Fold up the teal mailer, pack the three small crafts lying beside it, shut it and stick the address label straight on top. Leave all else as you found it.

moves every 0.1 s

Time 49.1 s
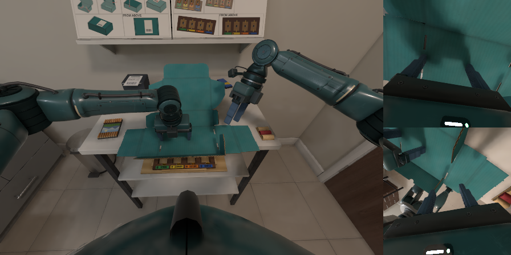C545 R534584339472593476564536568061e601550297 L485610339499598522600500504096e415546302 E499544

R488486507514464488540e471481519
R488491506514464489540e478477514
R488495505514464491535e484476508
R488500503514463494500e491487504
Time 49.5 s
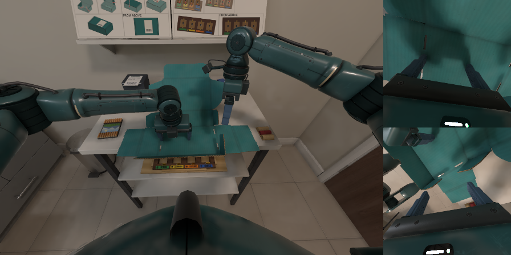C545 R529580341497599490520510597097e591540303 L485610339499598522600500504096e415545302 E499544

R489505502513466497500e497496501
R493505502508479499500e501499500 Le499502500
R498502501503493500500
hold
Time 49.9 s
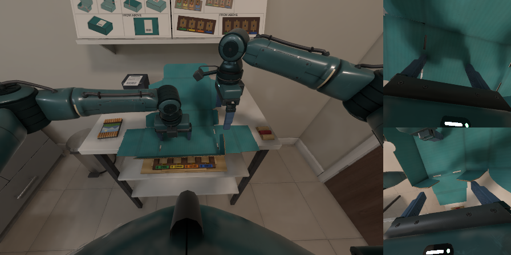C545 R527581341500600501494499600110e590539304 L485610339499598522600500504096e415545302 E499544

hold
hold
R499508497507500500500
R499515493513500501500
R499515492513500501500
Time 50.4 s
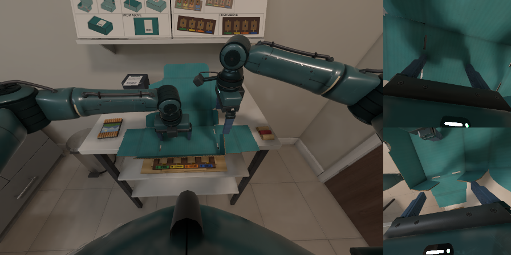C545 R526583340500600508494492600110e594540302 L485610339499598522600500504096e415545302 E499544

R499511495511500501500
R499508502507500501500
R499505510503500500500
R499507514502500499500
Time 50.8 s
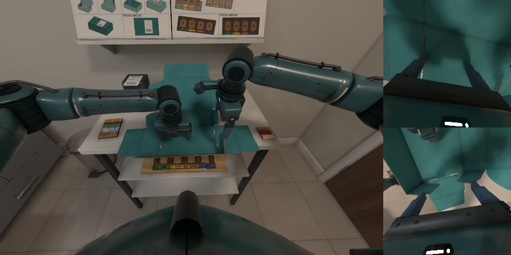C545 R526586340498598522494478597109e596542301 L485610339499598522600500504096e415545302 E499544

R499507514503500500500
R499507513504500500500
R499509513
R500513509492501499500
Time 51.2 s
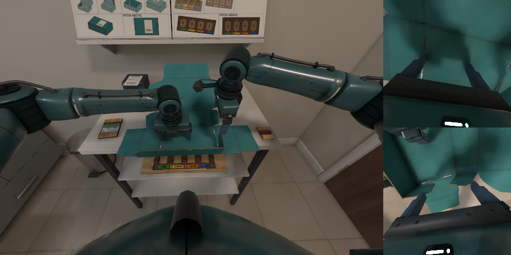C545 R526587345499597525494475597108e595542302 L485610339499598522600500504096e415545302 E499544

R500517504481501499495
R499514500487500500500
R499508498497500500495
R501510496501500500500
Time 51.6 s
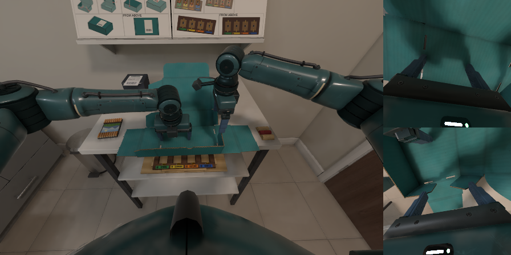C545 R525590346499600510495490599097e591543304 L485610339499598522600500504096e415545302 E499544

R501511495501500500495
R501513494501500500500
R501514493501500500495
R501516492
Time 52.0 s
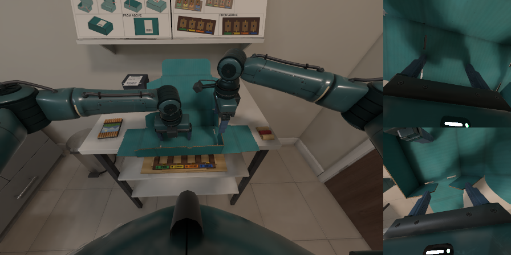C545 R526590345498599513495486599083e593544303 L485610339499598522600500504096e415545302 E499544

R501518492498499499495
R501521492493499498500
R501521492489500498495
R501522493490500499500
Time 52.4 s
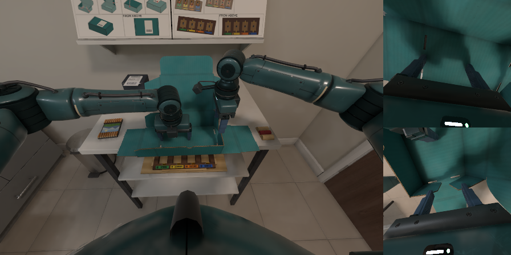C544 R526591343499600507495493600066e592545304 L485610340499597522600500504096e415545303 E499544

R501521496493500499495
hold
R501519498497500499495
hold
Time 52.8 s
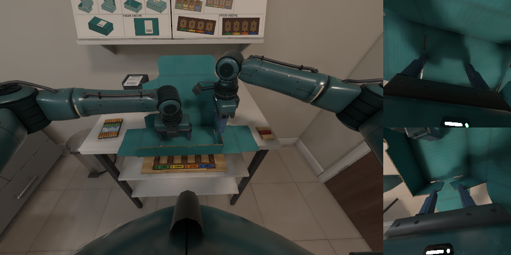C544 R526592342500600503495497600049e591545304 L485610340499597522600500504096e415545303 E499544

R501517499497500500495
hold
R501514500498500499495
hold
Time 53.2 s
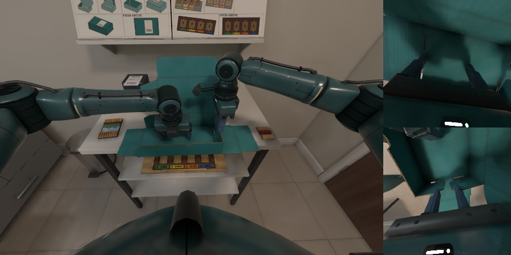C544 R526593342499600502495498600034e591546304 L485610339499598522600500504096e415545303 E499544

R501512500499500500495
L499509498
R501509500498500500496 L497501499499499500500
L495491499498499499460
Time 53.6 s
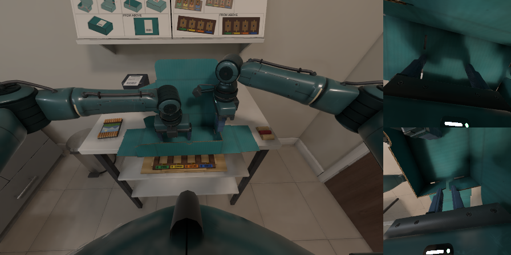C545 R526594341499600501495499600020e591546303 L484609339499598521600500504096e415545302 E499544

L486482500497500491460
L476479499496502483460
L470484499494504479460
L469489500494504478460
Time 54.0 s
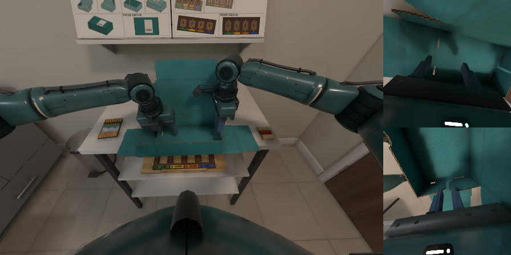C545 R526594341500600501495499600020e591546303 L475601338520597515598479503067e399545293 E499544

L467494502496500477460
L464499503497497478460
L464501505497495479460e471510465
L464502508497495479460e477509468
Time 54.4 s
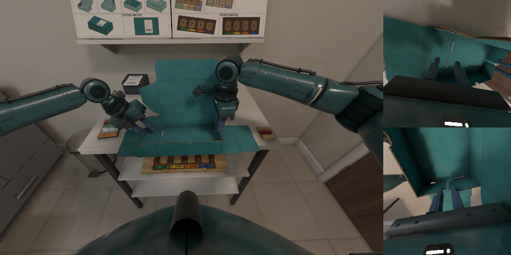C545 R526594341499600501495499600020e591546303 L462599339548587512587451506035e382551277 E499544

L467502514498495479500
L472502519499494480500
L478504526501494483500
L482507531502495486500
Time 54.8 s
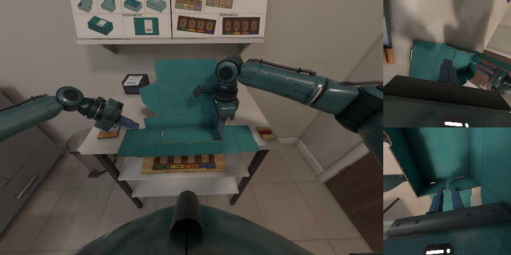C545 R526594341499600501495499600020e591546303 L447600348573566517565425514000e379556269 E499544

L493508533501496491500
L504507533501498495500
L518505521501499498500
L526504506
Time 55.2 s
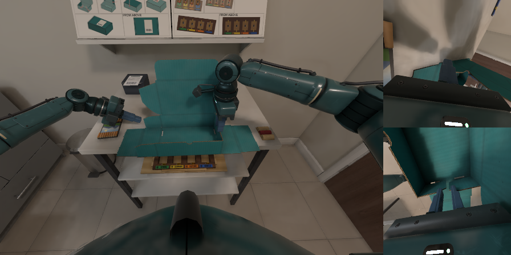C545 R526594341500600501495499600020e591546303 L448603360579558521556419515000e385562277 E499544

L520503491e498498499
L512502480e489493489
L508500473e485495482
L512500468
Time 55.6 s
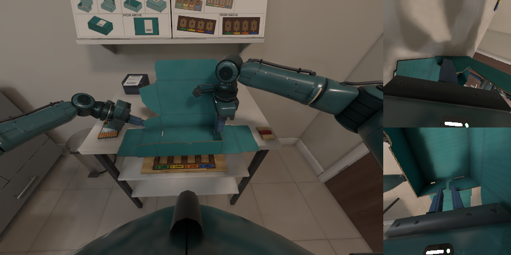C545 R526594341500600501495499600020e591546303 L455603352578559521557419515000e382560273 E499544

L520501470500496500500
L528502475500492501500
L533501485500488500500
L534500495500485500500
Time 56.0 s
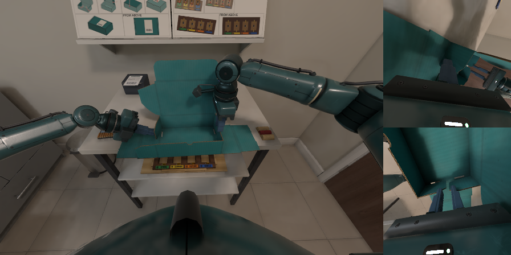C545 R526594341500600501494499600020e591546303 L466604342575559530555419522000e378558268 E499544

L534500504499485499500
L532500513499485499500
L526499518500486499500e516498523
L518499520500489499500e515503518
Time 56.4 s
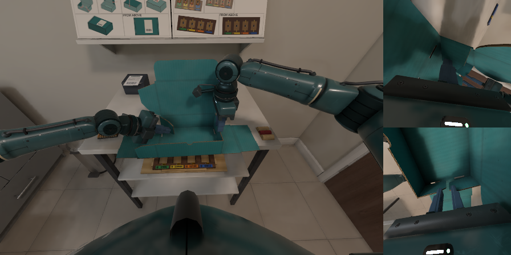C545 R526594341500600501495499600020e591546303 L478603345567559544549419533000e384556277 E499544

L510500518500493500500
L505501512
L502501507
hold
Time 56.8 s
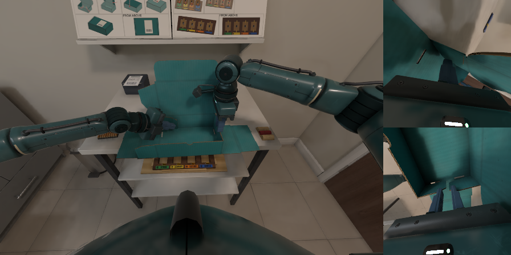C545 R526595341500600501495499600020e591546303 L483603351564559550546419536000e387558281 E499544

hold
hold
L490501487500504500500
L480501473500509500500
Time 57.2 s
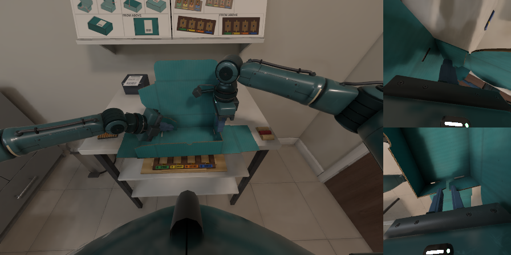C545 R526595341499600501495499600020e591546303 L479604347566559547548419534000e386557279 E499544

L474501477500511500500
L473501488499512500500
L472501493499513500500e488506480
L470501491500515500500e490516478
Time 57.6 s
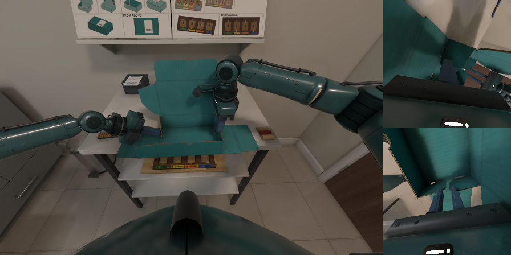C545 R526594341499600501495499600020e591546303 L467603341573559534553419525000e378555269 E499544

L465500482500521501500e491513478
L461497474500525500500
L463497467500523499500
L469500462500518500500
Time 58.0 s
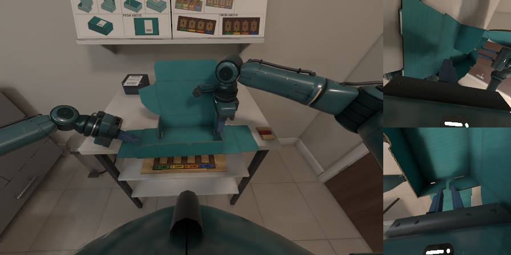C545 R526595341499600501495499600020e591546303 L451602329581558509558419506000e374558260 E499544

L481503456500510501500
L496504458
L515503470
L526503486
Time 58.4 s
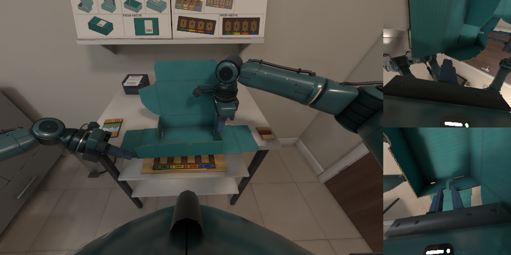C545 R526595341499600501495499600020e591546303 L451603314581559505559419503000e369554249 E499544

L519502506
L508500522
L506500532e510507526
L511501534
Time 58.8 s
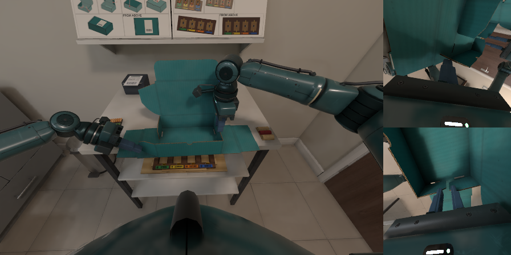C545 R526595341499600501495499600020e591546303 L457603323581559504559419503000e373557257 E499544

L520500532
L528500526
L534500517
L537500507
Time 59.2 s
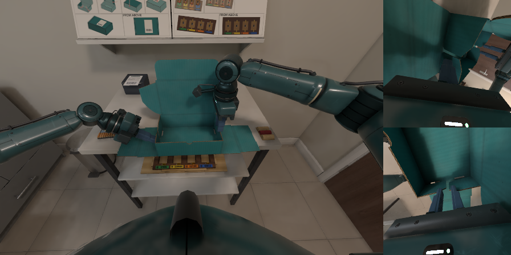C545 R526594341500600501495499600020e591546303 L470603332580559504559419503000e380562270 E499544

L536500495
L532500487
L523500483500500499500
L515501484e499497500
